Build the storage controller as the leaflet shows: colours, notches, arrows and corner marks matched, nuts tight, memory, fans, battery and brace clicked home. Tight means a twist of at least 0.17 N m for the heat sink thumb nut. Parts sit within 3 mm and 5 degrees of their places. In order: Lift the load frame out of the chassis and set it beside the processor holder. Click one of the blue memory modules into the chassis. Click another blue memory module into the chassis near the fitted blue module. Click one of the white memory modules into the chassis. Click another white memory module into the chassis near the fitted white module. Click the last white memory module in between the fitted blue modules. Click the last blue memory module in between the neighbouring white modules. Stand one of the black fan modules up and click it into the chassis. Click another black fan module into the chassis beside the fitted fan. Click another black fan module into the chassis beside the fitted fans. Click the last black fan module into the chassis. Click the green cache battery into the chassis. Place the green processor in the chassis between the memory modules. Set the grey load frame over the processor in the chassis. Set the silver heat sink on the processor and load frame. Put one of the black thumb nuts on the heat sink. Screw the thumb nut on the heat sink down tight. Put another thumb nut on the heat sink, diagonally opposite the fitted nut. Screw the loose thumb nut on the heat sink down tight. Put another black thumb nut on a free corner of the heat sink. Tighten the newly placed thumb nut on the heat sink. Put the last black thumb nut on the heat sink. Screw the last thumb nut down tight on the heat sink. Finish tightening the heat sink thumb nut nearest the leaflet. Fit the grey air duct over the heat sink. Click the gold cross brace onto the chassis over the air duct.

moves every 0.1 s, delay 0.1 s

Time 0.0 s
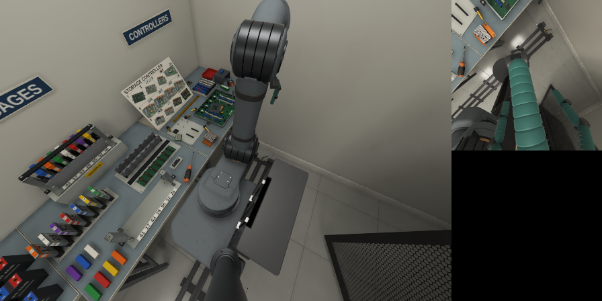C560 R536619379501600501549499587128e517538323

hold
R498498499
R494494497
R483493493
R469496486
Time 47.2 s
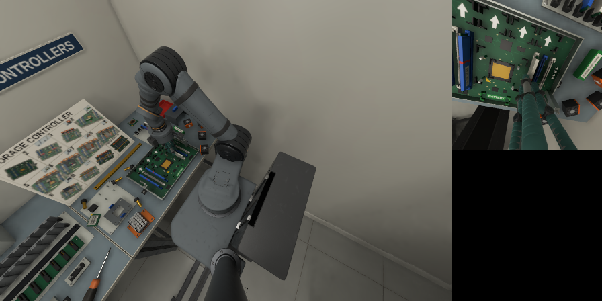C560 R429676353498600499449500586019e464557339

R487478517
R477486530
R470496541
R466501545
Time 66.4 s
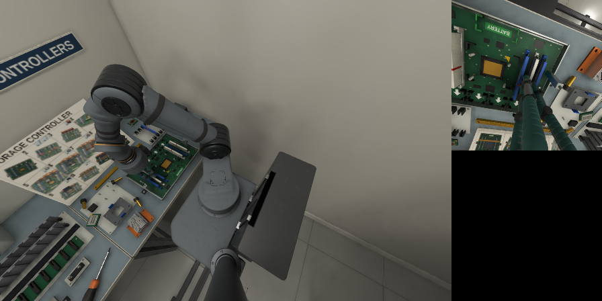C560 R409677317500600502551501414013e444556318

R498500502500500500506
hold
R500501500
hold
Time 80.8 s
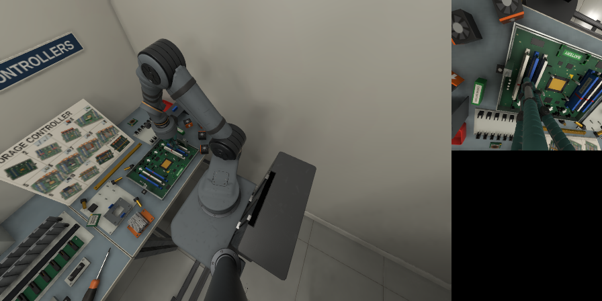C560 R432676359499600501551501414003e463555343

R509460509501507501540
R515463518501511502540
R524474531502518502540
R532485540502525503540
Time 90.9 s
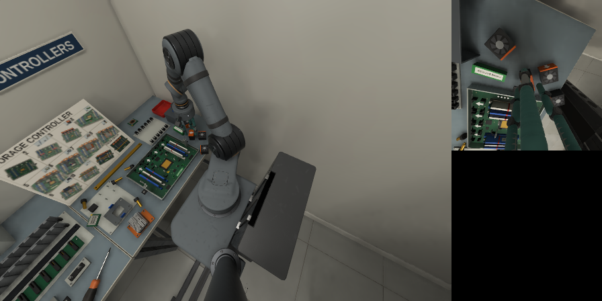C560 R451678385500600499586501551048e473556359

hold
R500500500
hold
R500500500500500500480
R500500500
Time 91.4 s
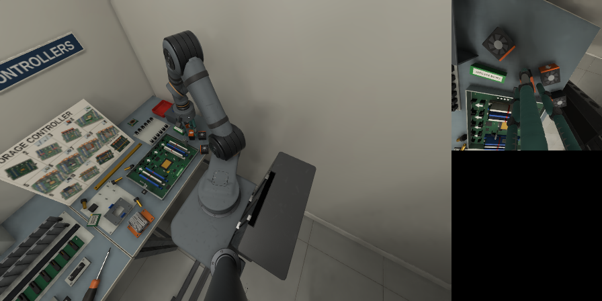C560 R451678385499600499586501551048e473557359

hold
hold
hold
hold
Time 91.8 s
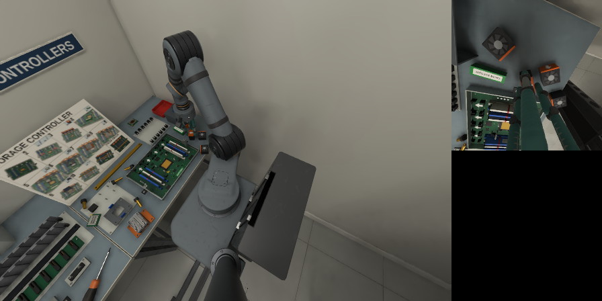C560 R451678385499600499586501551036e473557359

hold
hold
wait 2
R500493500
R499484500
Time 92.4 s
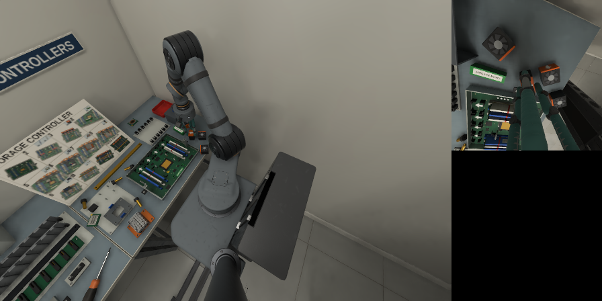C560 R451678385499600499586501551036e472557359

R499472499
R497463497500501500500
R491460492500502499500
R483462485500504499500
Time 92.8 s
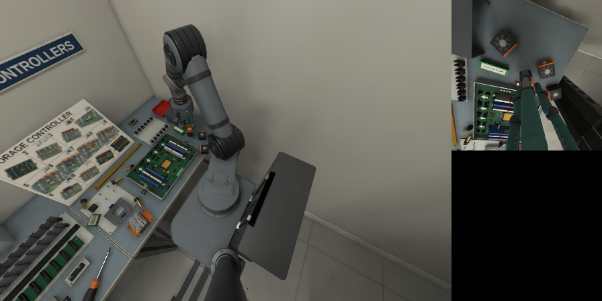C560 R450665385499600499587501550036e477549351

R471471476500507499500
R461480467500509499500
R455490462499510499500
R454497461499510500500e476501486
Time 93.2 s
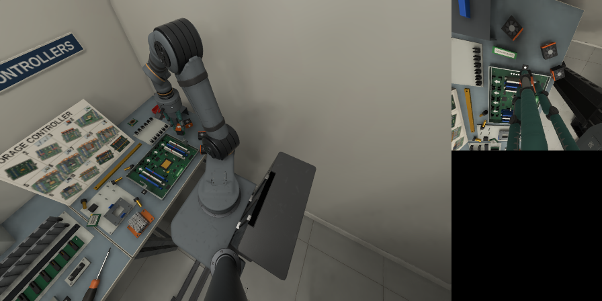C560 R436653373500600500592500540036e470545341

R453500461500510501500
R455500460500511501500
R454500460500511500500
R453500460500511500500
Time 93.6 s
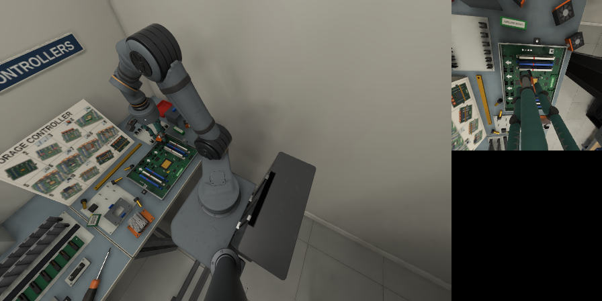C560 R418653358500600500597500526036e461546336

R453500461500511500500
R455502462500511501500
R460512467500509501500
R467523473500507501500
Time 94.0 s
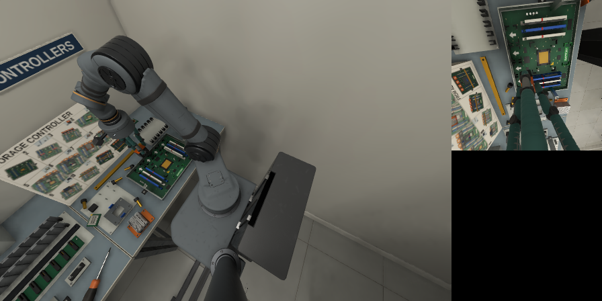C560 R395654338500600500600500508036e441550326

R479533483500505501500
R490537492
R497530498
R500519501
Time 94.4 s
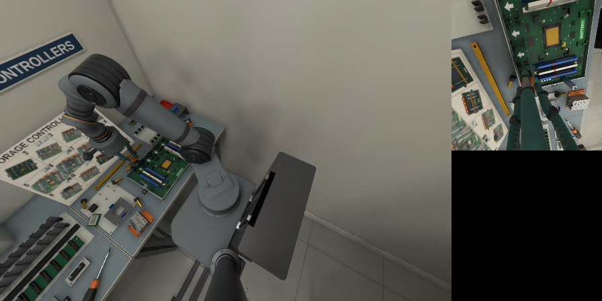C560 R387668331501600500600499502036e430557325

R502509501
hold
hold
hold
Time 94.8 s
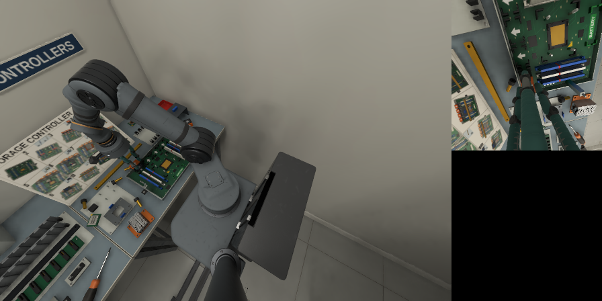C560 R387672332500600500600500502036e430558325

hold
hold
R500500500
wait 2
R500504500
R500508500
R500509500
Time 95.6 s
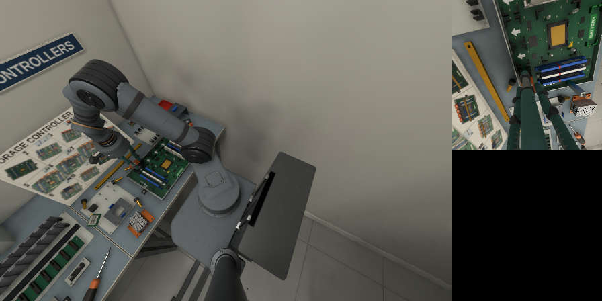C560 R387673332500600500600500502036e429558325

R500509500e499507502
R500511500
R500511500
R500513500
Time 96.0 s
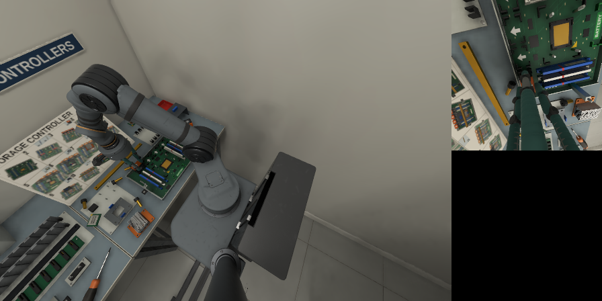C560 R386676332499600499600501502036e427561326

R500517500
R500517500
hold
hold
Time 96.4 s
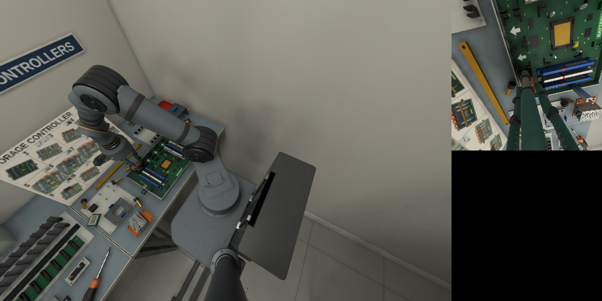C560 R386677332498600499600502502036e426561327

R500511500
R500507500
R500502500
R500498500
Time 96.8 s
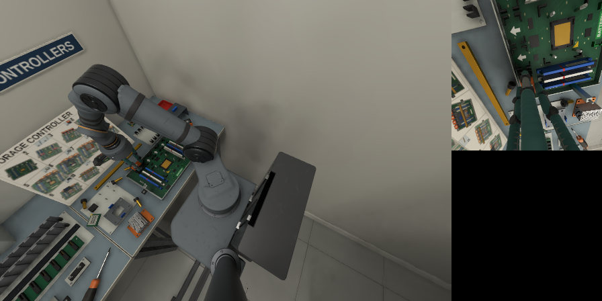C560 R387677332498600499600502502036e428561326

hold
hold
hold
R500498500500500500510
R500498500500500500508
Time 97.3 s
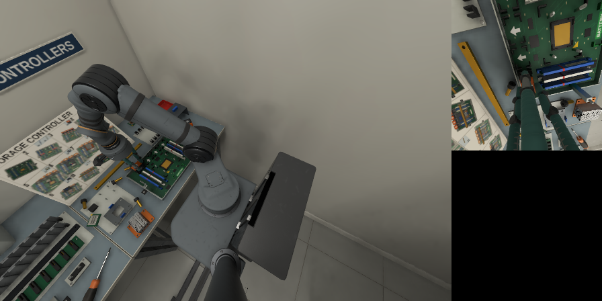C560 R387677332499600499600501502035e429560326

hold
R500500500
hold
hold
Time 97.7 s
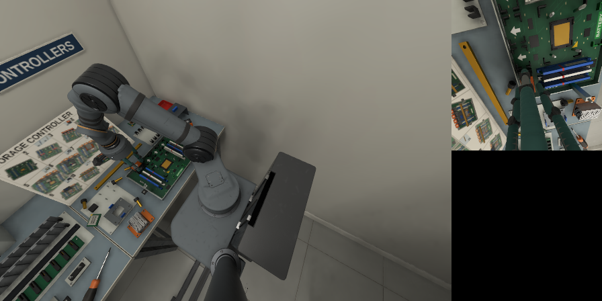C560 R387676332499600499600501502044e428560326

hold
R500494500
R501488502500500500523
R509486511501500500500
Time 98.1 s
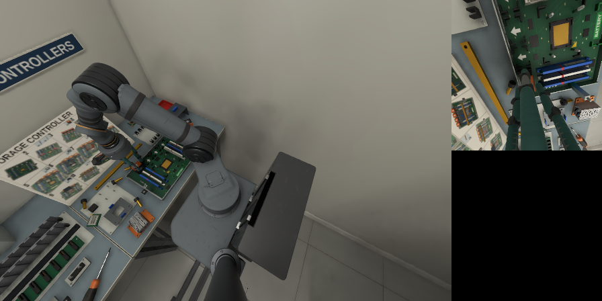C560 R387674332499600500600501502044e430559326

R519488522
R527493534502501501500
R534498543502501501500
R536500545502501501500
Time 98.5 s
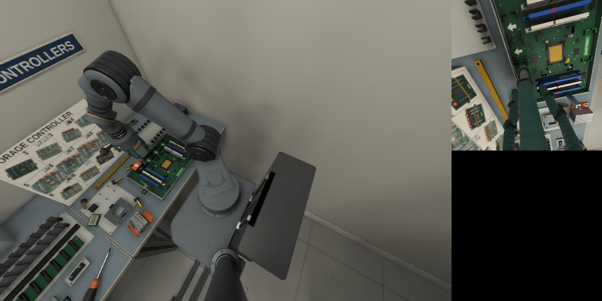C560 R396670343498600502600502501067e437555330

R536500546503501501500
R536500545503501501500
R536501545503501500500
R536500545503501501500
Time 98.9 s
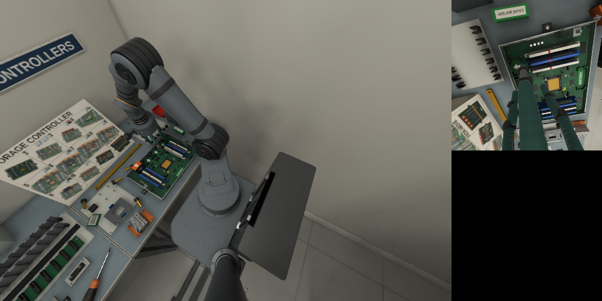C560 R412670363496600506600504500067e449553340

R536500545503501501500
R536500546503502501500
R535500545503502501500
R535500545503501501500
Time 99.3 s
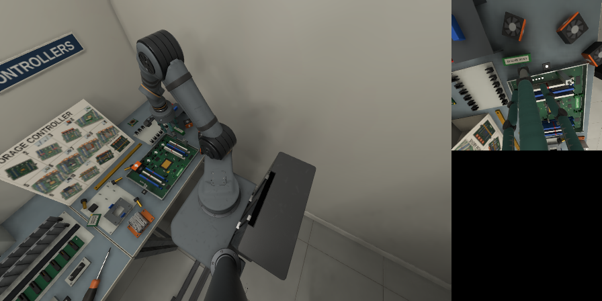C560 R428670383494599510600506498067e460553349

R535501544503501501500e529507519
R530506538502501501500e522509519
R523511528502500501500e513509517
R511514515
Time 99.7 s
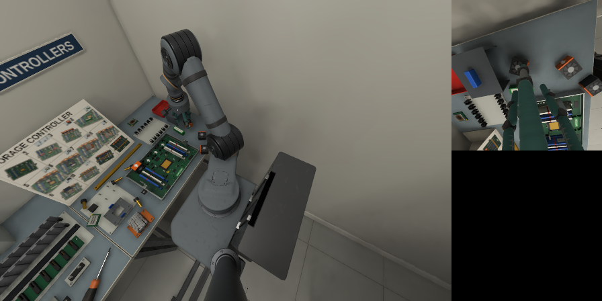C560 R443673402492599513600508497067e473557360

R502513504
R500507500
hold
R500500500
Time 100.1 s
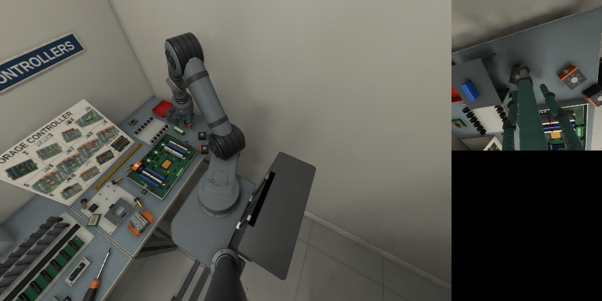C560 R445676403492599514600508497067e472559362

hold
hold
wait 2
R499506501
R499512502
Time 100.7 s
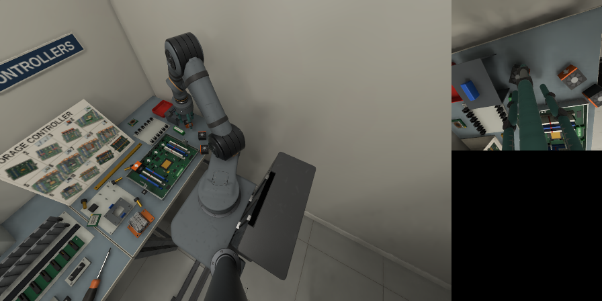C560 R444677404492599514600508498067e472559363

R499514503501501500500
R498513503
R499508501
R500502500500500501480
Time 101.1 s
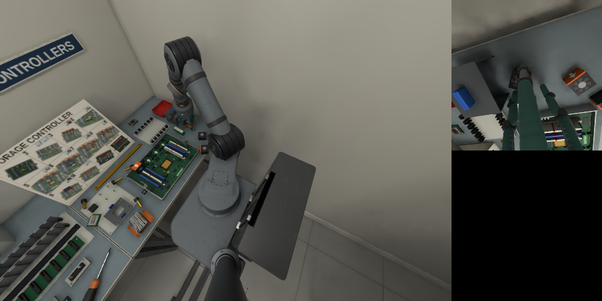C560 R444683405493599515600508497067e470562365

R500500500
hold
R500501500
hold
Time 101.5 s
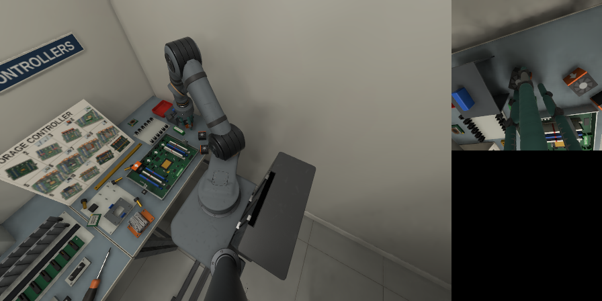C560 R444683405492599515600509497054e470563365

R500501500
hold
hold
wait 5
R500495500
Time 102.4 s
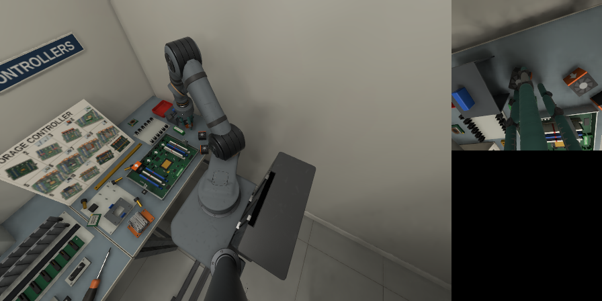C560 R444683405492599515600509497054e470563365

R500487500500499499500
R501476499501495495500
R502469498502490491500
R503475496502482484500
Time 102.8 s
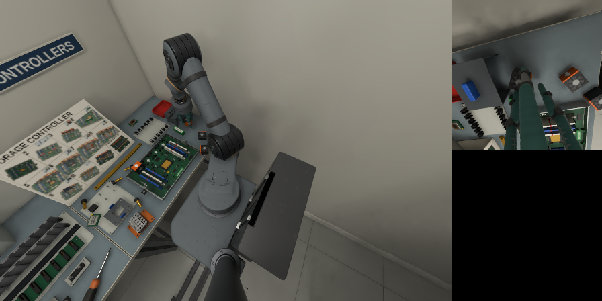C560 R444673404497599516600502505054e470557361

R504487495502475477500
R504495495501472474500
R504498495498472474500
R505498495496473474500
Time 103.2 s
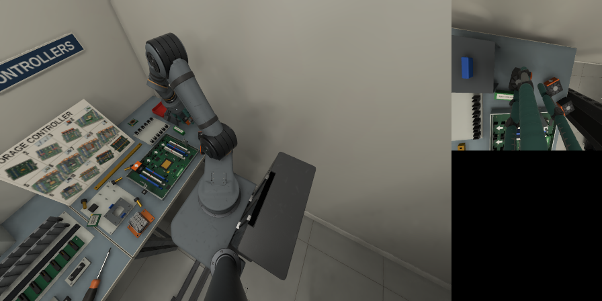C560 R446670402524595520585469543054e458559357

R505498494494473473500
R504498493492474473500
R503498493490475472500
R503499494488476472500
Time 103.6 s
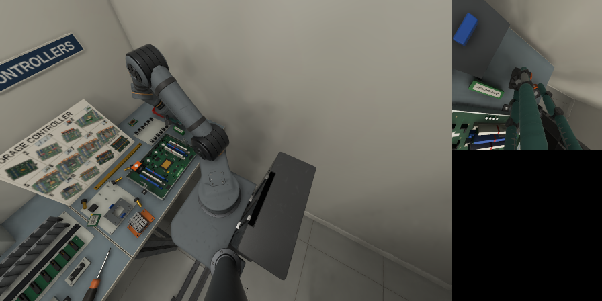C560 R448669399549584523550451572054e446563356

R504500494487478473500
R504507494487482476500
R502514495488486479500
R501516497493492487500
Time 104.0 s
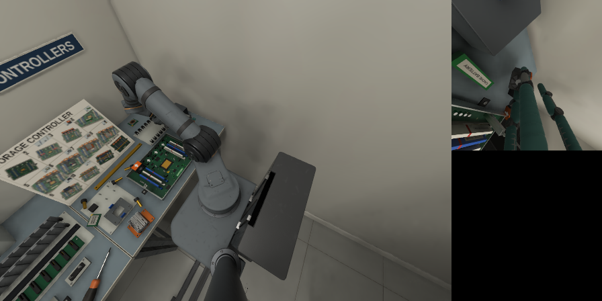C560 R450672396572564527502459591054e426579356

R500514499498497496500
R501511500
R499508500
R495507498
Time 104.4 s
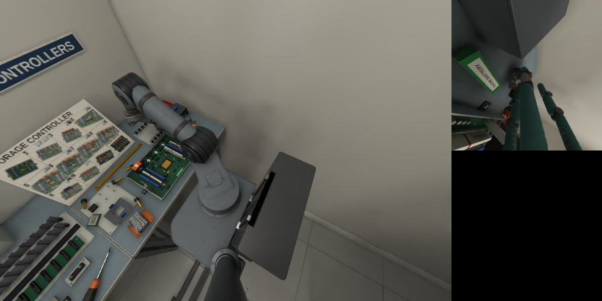C560 R449677396574561528498460592054e423584356

R493506497
R492506497
R492508498
R495507499
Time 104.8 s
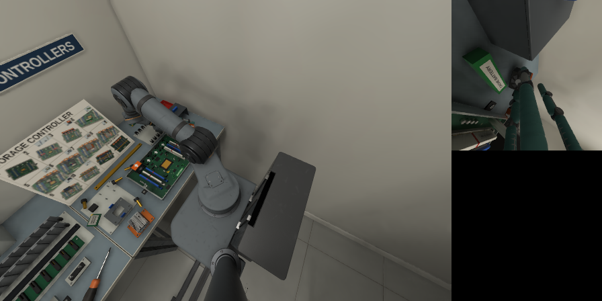C560 R447679395575560528498460591054e421587356

hold
hold
hold
R500504501499500501510
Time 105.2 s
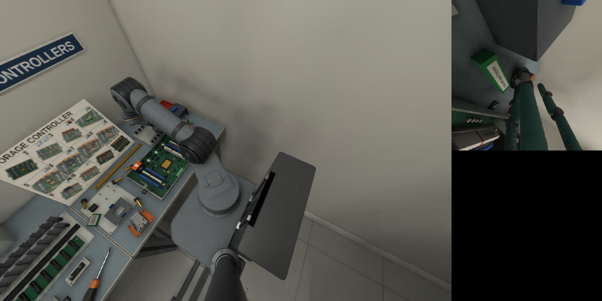C560 R446679395574561528498460592054e420587355

hold
hold
R501500500
hold
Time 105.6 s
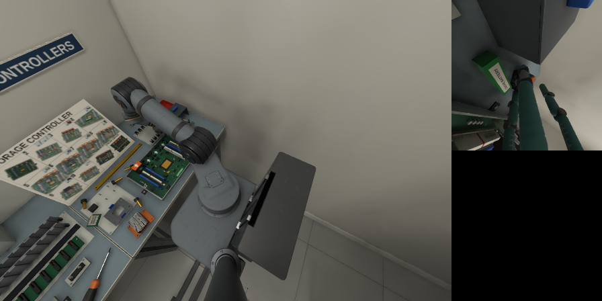C560 R446680395574561528498461592064e421587355

hold
hold
hold
hold
R500494500
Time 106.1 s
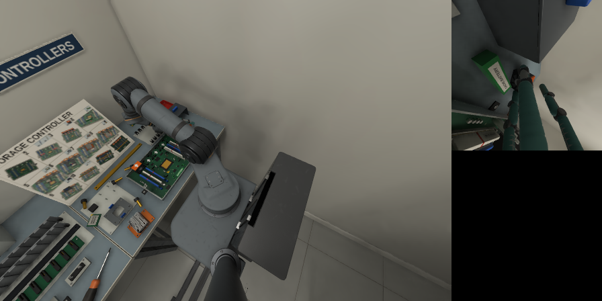C560 R446680395574562528498461592064e421587355

R500487500
R500476500500500501500
R500469500500502504484
R501474500501506515500
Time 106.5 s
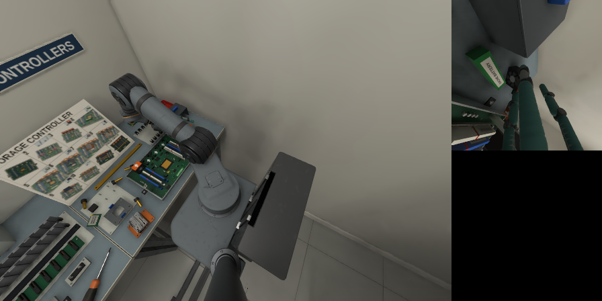C560 R446672395573563528499461592064e425578354

R503485502501510525500
R504495502499513530500e558462506
R502501502497515532500
R500503502496516532500
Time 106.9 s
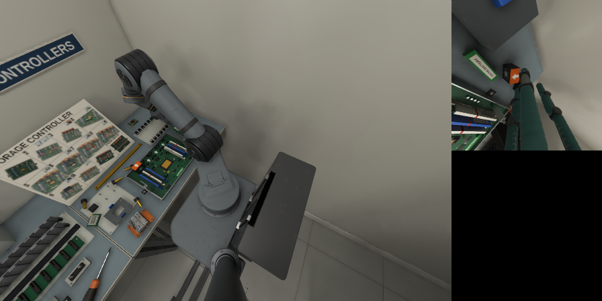C560 R447666395552583520524464590048e441564355

R499503501494517531500
R499505501493517529500
R500508502493515525500
R500511502495509515500
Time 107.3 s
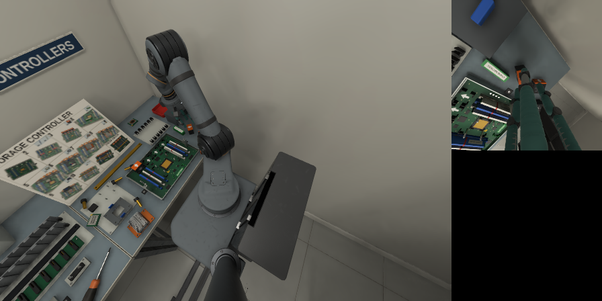C560 R447668396509600503559492580048e469555359

R499513501
R498509500
hold
R501500500500500501500
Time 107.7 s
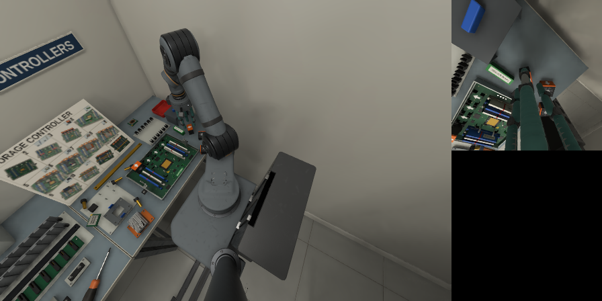C560 R447672396501600500564500577048e470556361

hold
hold
hold
hold
